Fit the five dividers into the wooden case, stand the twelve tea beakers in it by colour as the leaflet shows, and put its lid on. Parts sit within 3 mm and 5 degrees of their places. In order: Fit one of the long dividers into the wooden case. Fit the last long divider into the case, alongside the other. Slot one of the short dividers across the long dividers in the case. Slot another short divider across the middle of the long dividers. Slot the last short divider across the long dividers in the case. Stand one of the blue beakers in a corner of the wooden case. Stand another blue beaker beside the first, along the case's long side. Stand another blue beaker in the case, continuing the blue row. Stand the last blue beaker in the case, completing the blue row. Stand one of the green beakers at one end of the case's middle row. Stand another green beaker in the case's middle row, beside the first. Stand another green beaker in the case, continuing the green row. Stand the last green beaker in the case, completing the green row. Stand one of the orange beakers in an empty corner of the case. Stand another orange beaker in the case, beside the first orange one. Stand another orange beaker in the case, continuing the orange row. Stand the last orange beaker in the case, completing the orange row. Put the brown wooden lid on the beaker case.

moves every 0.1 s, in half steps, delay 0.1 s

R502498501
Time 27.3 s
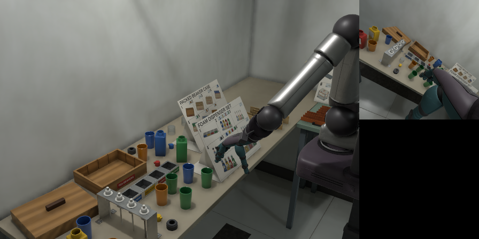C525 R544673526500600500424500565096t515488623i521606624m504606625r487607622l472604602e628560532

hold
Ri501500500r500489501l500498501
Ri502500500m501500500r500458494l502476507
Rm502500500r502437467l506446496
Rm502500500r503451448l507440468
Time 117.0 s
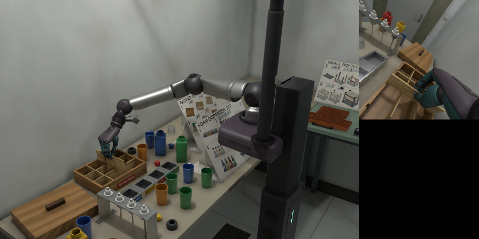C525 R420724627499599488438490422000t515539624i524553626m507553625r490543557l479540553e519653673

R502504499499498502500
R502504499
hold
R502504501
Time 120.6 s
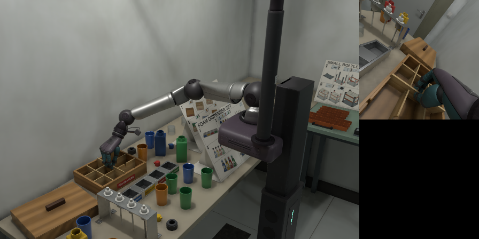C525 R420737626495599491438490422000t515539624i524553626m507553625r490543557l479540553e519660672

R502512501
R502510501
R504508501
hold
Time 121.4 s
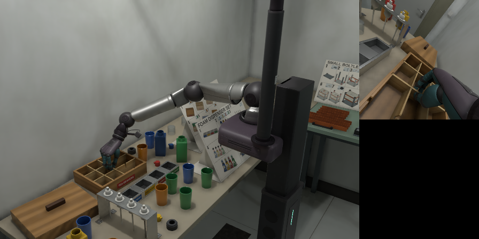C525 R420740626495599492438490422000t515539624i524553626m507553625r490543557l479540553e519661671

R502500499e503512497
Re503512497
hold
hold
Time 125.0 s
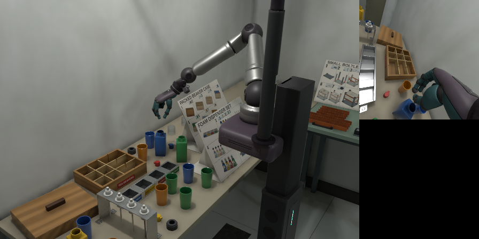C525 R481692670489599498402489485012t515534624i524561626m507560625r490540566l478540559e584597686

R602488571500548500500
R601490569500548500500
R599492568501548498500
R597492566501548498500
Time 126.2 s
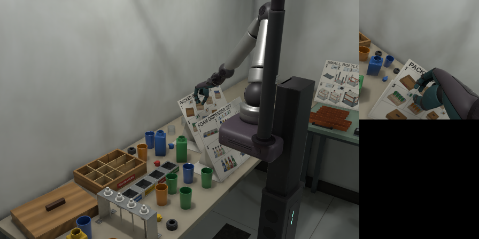C525 R529689705491599507424489564012t515534624i524561626m507560625r490540566l478540559e596569655

R596498565500548500500
R593498567502548499500
R595502567502548499500
R595502567501548498500
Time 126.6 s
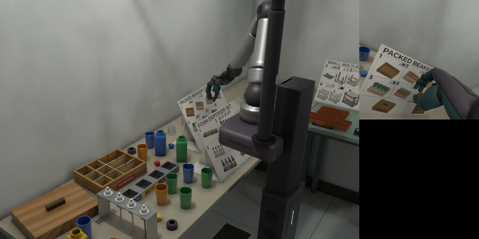C525 R545689717493599509445489583012t515534624i524561626m507560625r490540566l478540559e594567652

R597504568501548498500
R599504568500550500500
R601506569502550499500
R602508571502550499500
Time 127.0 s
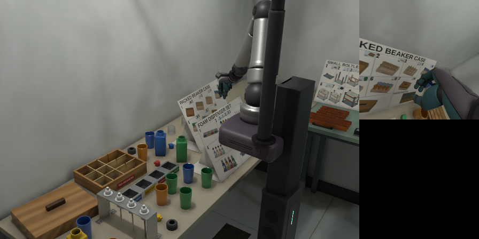C525 R562690728496599510471489595012t515534624i524561626m507560625r490540566l478540559e590567653

R604510572501548498500
R605512574501548498500
R609514578501548498500
R609518578501548498500
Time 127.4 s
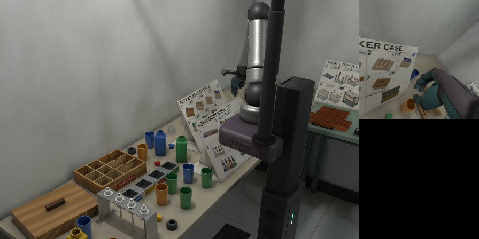C525 R579692741499599511499489599012t515534624i524561626m507560625r490540566l478540559e585569659

R611522578501546498500
R611528578502544499500
R611532578502542499500
R611538576502540499500
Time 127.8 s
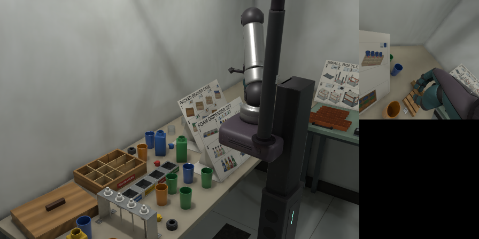C525 R598696755503599511525489596012t515534624i524561626m507560625r490540566l478540559e580576668

R609542576501538498500
R605550574500536500500
R602562571500532500500
R595574567501528498500
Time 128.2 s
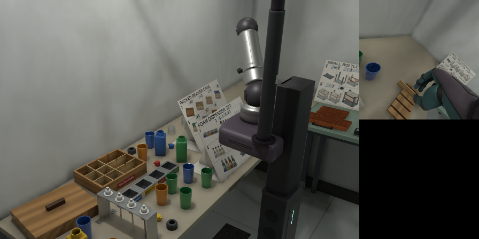C525 R616703768505599510545489588012t515534624i524561626m507560625r490540566l478540559e577589681

R587590559501522498500
R571598548502518499500
R551600532502512501500
R532590518502508501500
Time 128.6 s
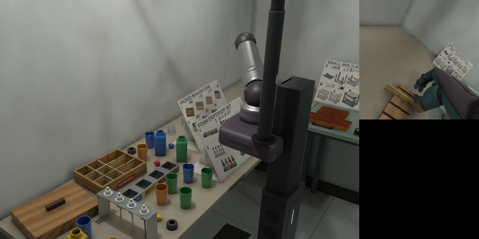C525 R630718779507599509556488582012t515534624i524561626m507560625r490540566l478540559e578609692

R517570507
R508546500
R502524499
hold
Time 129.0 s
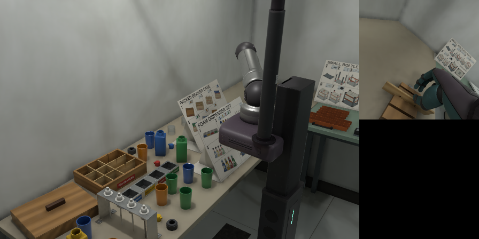C525 R633729780507599510558488580012t515534624i524561626m507560625r490540566l478540559e580621697

hold
hold
hold
hold
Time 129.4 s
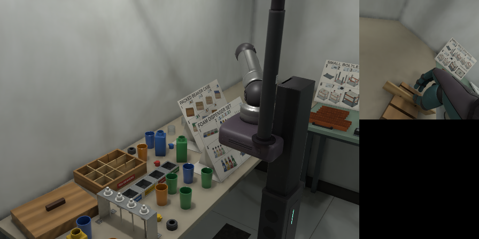C525 R633730781507599510558488580012t515534624i524561626m507560625r490540566l478540559e580623697

hold
R499498496
R498498493
hold
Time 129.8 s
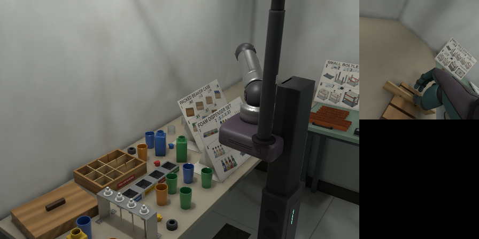C525 R633730780507599510558488580012t515534624i524561626m507560625r490540566l478540559e580623697

hold
hold
hold
R501512498
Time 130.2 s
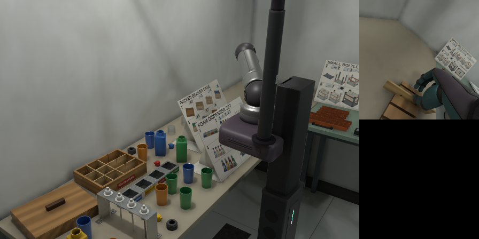C525 R633730780507599510558488580012t515534624i524561626m507560625r490540566l478540559e580622697

R501528498501502498500
R501542496
R501546498
R501538498
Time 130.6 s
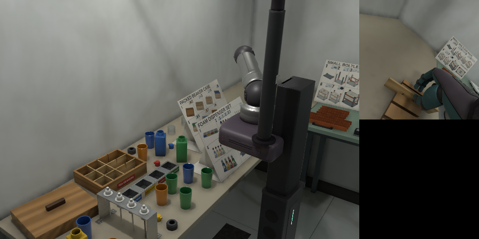C525 R633735780508599510559488580012t515534624i524561626m507560625r490540566l478540559e579626698

R501526498
R501514496
hold
hold
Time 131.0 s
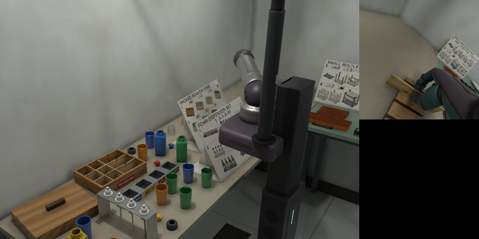C525 R633740780508599510559488580012t515534624i524561626m507560625r490540566l478540559e579631699

hold
Rt500505500i500495500m500495500
hold
Ri500494500m500495500
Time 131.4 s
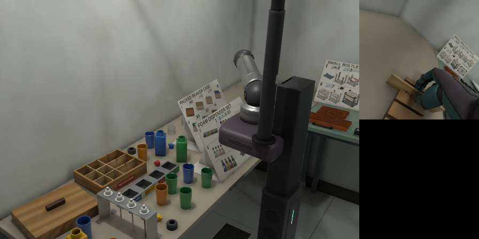C525 R633740780508599510559488580007t515536624i524558626m507558625r490540566l478540559e579631699

Rt500504500i500494500m500495500
Rt500499500i500494500m500495500
Rt501506498i499497499m499498499r500500499
Rt501513495i498496497m499497497r500500497l501500498
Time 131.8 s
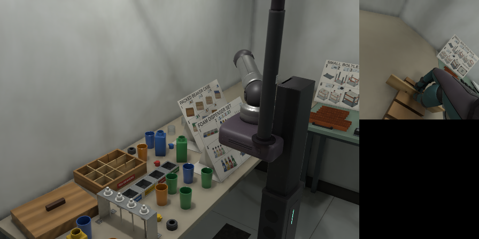C525 R633740780508599510559488580002t515536625i524553626m507553626r490540566l478540559e579631699

Rt502518493i498495496m499496496
Rt502516494m500495497r500500497l501500497
Rt502515495i498492497m500492497r500500497
Ri498491497r500500497l500500498
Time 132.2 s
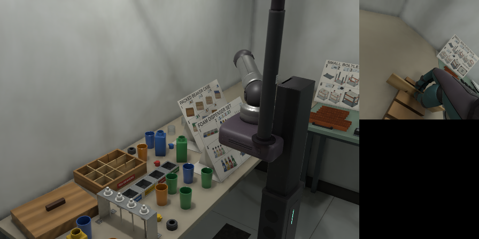C525 R633740780508599510559488580000t515540623i524554625m507554625r490540562l479540556e579631699

Rr500500497l500500498
R499494498
R499478498r500501497l500501498
R499456498
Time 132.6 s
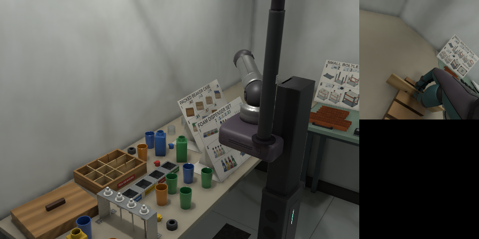C525 R633740780508599510559488580000t515540624i524554626m507554625r490540559l479540554e579631699

R499416498l500501498
R497384495500498500500
R492362491r500501499l500501498
R482358484499496502500
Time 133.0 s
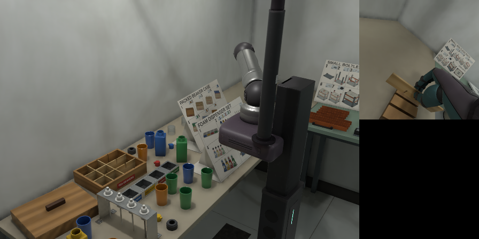C525 R633726780508599510559487580000t515540624i524554626m507554625r490541557l478541552e578622697

R467360476499492502500
R454366466499488502500r499501499
R440376455500484500500
R430386446500480500500
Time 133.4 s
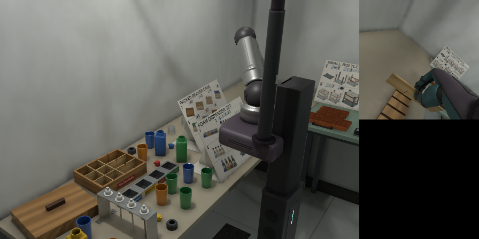C525 R627703776507599510555488583000t515540624i524554626m507554625r490542556l478542551e577602689

R418398439498474499500
R409408434498470499500
R402418428498466501500
R397428424499464502500
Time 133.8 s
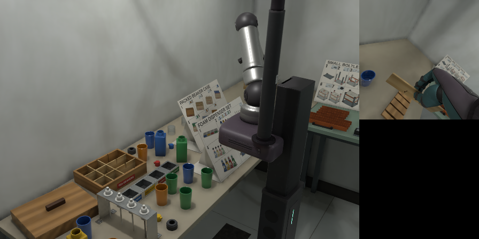C525 R614686766506599511542487590000t515540624i524554626m507554625r490542556l478542551e575583675

R394438421499460502500
R390446420500456500500
R390454420500452500500
R389460422499450502500
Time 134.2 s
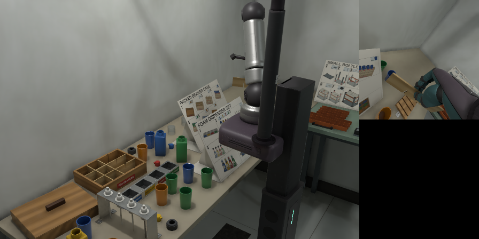C525 R595676754503599512520488597000t515540624i524554626m507554625r490542556l478542551e578569658

R393466423499450502500
R395470426498450501500
R398474427498450501500
R400478429498450501500
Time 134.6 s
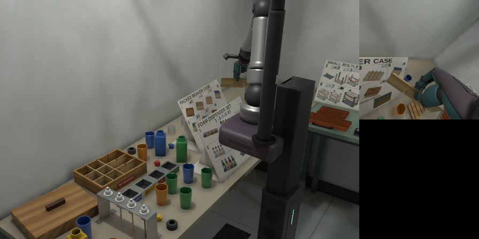C525 R577670741499599512492488599000t515540624i524554626m507554625r490542556l478542551e587562645

R401482432499448502500
R403484432499448502500
R404486435499450502500
R406488435499450502500
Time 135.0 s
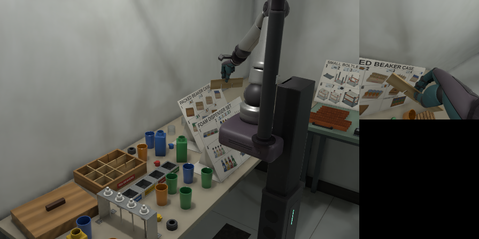C525 R560668729496599511463489592000t515540624i524554626m507554625r490542556l478542551e597561638

R406490435499450502500i499492497m498492495r500501500
R408492436499450504500
R410494438499450504500
R410496438499450502500
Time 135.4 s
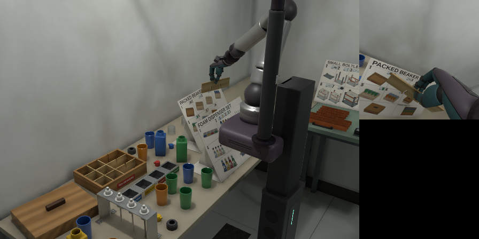C525 R545666718493599509438489578000t515540624i525553626m506554625r490543556l478542551e605563636

R410496438498450501500
R410496436498450501500
R410498436498450501500
R410500436499450502500
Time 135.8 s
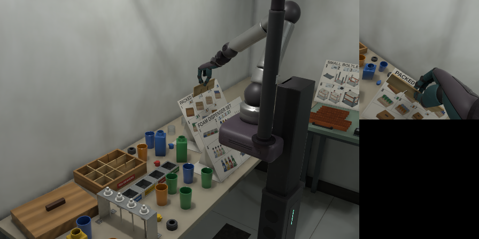C525 R529666708491599505419489557000t515540624i525553625m506554625r490543556l478542551e610566641

R408502436500450500500
R408502436500450500500
R408502436500450500500
R408504436498450501500
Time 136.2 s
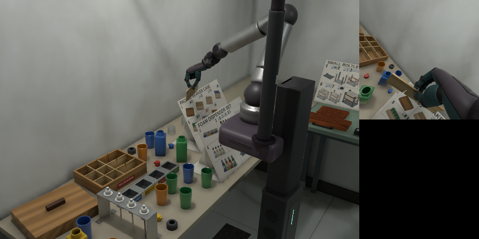C525 R514666697490599503405490531000t515540624i525553625m506554625r490543556l478542551e610570650

R406506435499450502500
R405508433498450501500
R404510430500450500500
R402512430500452500500
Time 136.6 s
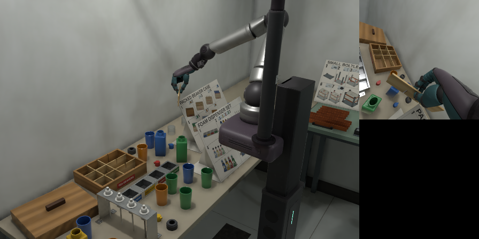C525 R498667686489599499401490502000t515540624i525553625m506554625r490543556l478542551e605576663

R400516427500452500500i497492497m500493497
R397520426500450500500
R393524423500450500500
R389528422500450500500
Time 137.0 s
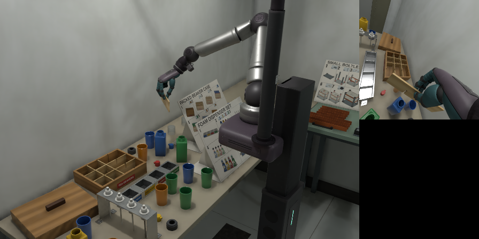C525 R480670674491599496404490474000t515540624i524554626m506554625r490543556l478542551e592583674

R390534420500452500500
R390542420499454502500
R392550421499458502500
R393558423499460502500
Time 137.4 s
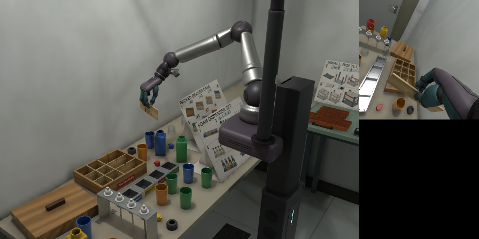C525 R461677661493599493415490448000t515540624i524554626m506554625r490543556l478542551e572594683

R398568427500464500500
R404578430500468500500
R412590437500474500500
R421600442500478500500
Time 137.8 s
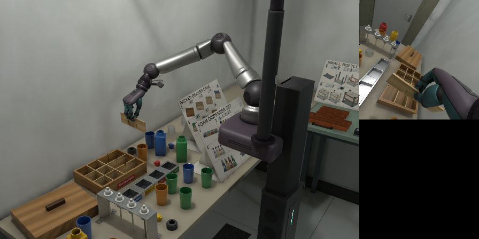C525 R444688649495599491428490431000t515540624i524554626m506554625r490543556l478542551e549608685

R435614452501482502500e409608484
R449622462501486502500e424606482
R468618474e446596486
R482602484500496500500
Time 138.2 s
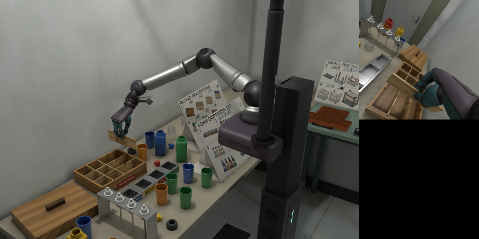C525 R433708641496599491436490424000t515540624i524554626m506554625r490543556l478542551e533625682

R492576491499498502500
R497552497
R501528498
R502512501502500501500
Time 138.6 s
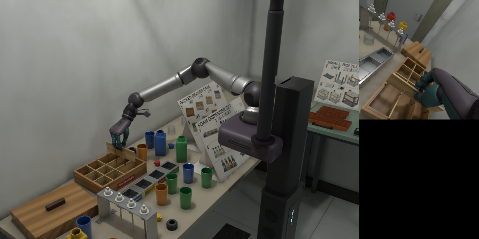C525 R431721639496599490437490423000t515540624i524554626m506554625r490543556l478542551e528636681

hold
hold
hold
hold
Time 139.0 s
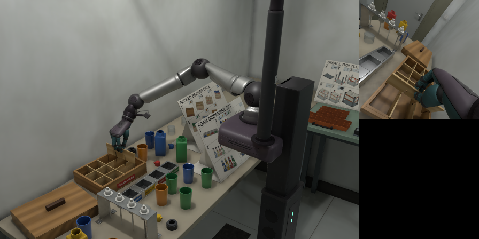C525 R430722639496600491437490423000t515540624i524554626m506554625r490543556l478542551e527637680

Rt500515495
R504496501
R506496502
hold
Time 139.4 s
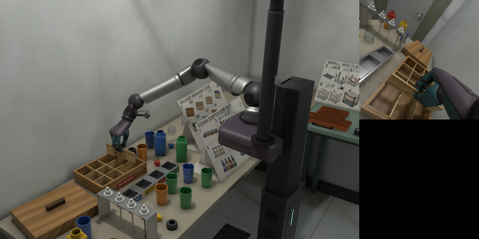C525 R431722640496600491437490423000t514540624i524554626m506554625r490543556l478542551e527637680

hold
hold
R502498501l501499502
hold
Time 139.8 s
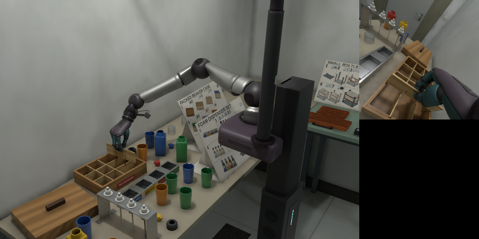C525 R431722640496600491437490423000t514540624i524554626m506554625r490543556l478542551e527636681

hold
Rl501499501
hold
Rl501499501
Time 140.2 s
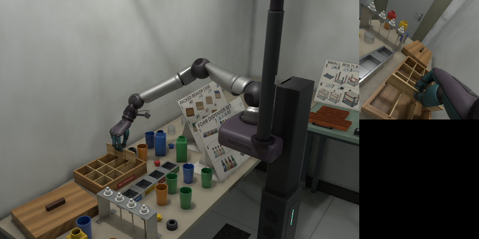C525 R431722640496600491437490423000t514540624i524554626m506554625r490543556l479540552e527636681

hold
hold
hold
R502500499502502501500
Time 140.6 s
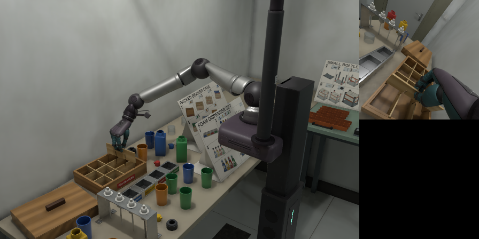C525 R431722640496600491437490423000t514540624i524554626m506554625r490543556l479540553e527636681

R503504497504504501500
R503506497
R502506499502504501500
R502506499
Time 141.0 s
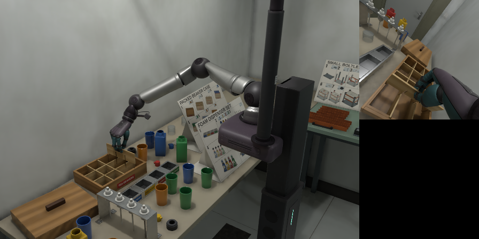C525 R431723639495600493435491424000t514540624i524554626m506554625r490543556l479540553e527636680

R501508498500500500500
R501508498
R502508499500498500500
R502506501502498501500
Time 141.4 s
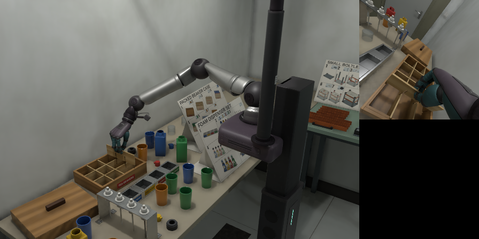C525 R430724639495600493435491424000t514540624i524554626m506554625r490543556l479540553e527637680

R502506501
R502504499
R502504499499498502500
R502504499500500500500
